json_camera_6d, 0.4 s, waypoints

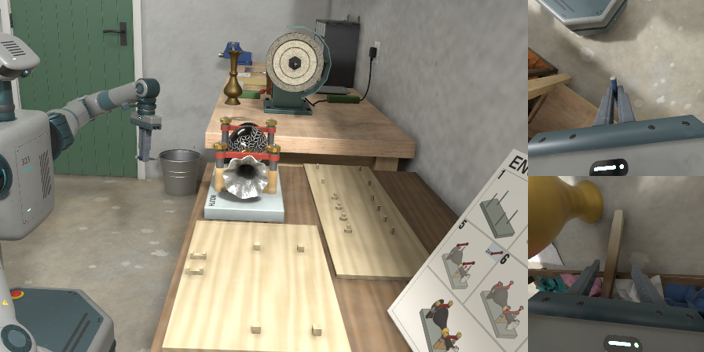R -253 723 1069, 8 100 -1, 28 -1 96, 70. L -448 -68 1844, -11 96 26, -74 -26 62, 9. Base. Camera 1237, 5 -94 -33
{"right": {"position": [-0.253, 0.723, 1.069], "rotation": [-0.958, 0.080, 0.277, 0.277, -0.009, 0.961], "gripper": 0.070}, "left": {"position": [-0.448, -0.068, 1.844], "rotation": [-0.662, 0.127, -0.739, -0.741, -0.257, 0.620], "gripper": 0.009}, "base": [0.000, 0.000, 0.000]}

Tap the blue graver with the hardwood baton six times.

{"right": {"position": [-0.245, 0.768, 1.057], "rotation": [-0.952, 0.095, 0.291, 0.292, 0.006, 0.956], "gripper": 0.070}, "left": {"position": [-0.448, -0.068, 1.844], "rotation": [-0.662, 0.127, -0.739, -0.741, -0.257, 0.620], "gripper": 0.000}, "base": [0.000, 0.000, 0.000]}
